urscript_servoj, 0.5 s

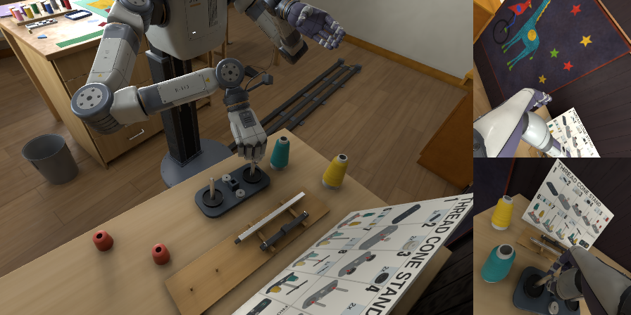R joints 56 51 -58 116 32 -92 74, 565 -259 95, 7 -3 -100, 92 -38 7, 0, tips 11 37 124, 18 57 125, 7 45 69, -9 41 62, -21 40 56. L joints 46 20 -40 134 2 -85 140, 544 23 348, 62 -78 -2, -76 -61 22, 96, tips 15 12 123, 21 -106 124, 4 -106 125, -13 -107 122, -28 -104 102. Torso joints 661. Base. Camera 837 -660 601, -44 53 -73, 76 65 2
servoj([0.9688, 0.8987, -1.0189, 2.0243, 0.5623, -1.5995, 1.2921]) # right
rq_move(255) # right
set_thumb([0.011, 0.037, 0.124]) # right
set_index([0.018, 0.057, 0.125]) # right
set_middle([0.007, 0.045, 0.069]) # right
set_ring([-0.009, 0.041, 0.062]) # right
set_little([-0.021, 0.040, 0.056]) # right
servoj([0.8070, 0.3456, -0.7008, 2.3400, 0.0351, -1.4895, 2.4385]) # left
rq_move(0) # left
set_thumb([0.015, 0.012, 0.123]) # left
set_index([0.021, -0.106, 0.124]) # left
set_middle([0.004, -0.106, 0.125]) # left
set_ring([-0.013, -0.107, 0.122]) # left
set_little([-0.028, -0.104, 0.102]) # left
set_torso([0.661])
set_base([0.000, 0.000, 0.0000])

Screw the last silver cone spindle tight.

servoj([0.9692, 0.8977, -1.0189, 2.0244, 0.5625, -1.6002, 1.2926]) # right
rq_move(237) # right
set_thumb([0.011, 0.032, 0.124]) # right
set_index([0.020, 0.062, 0.125]) # right
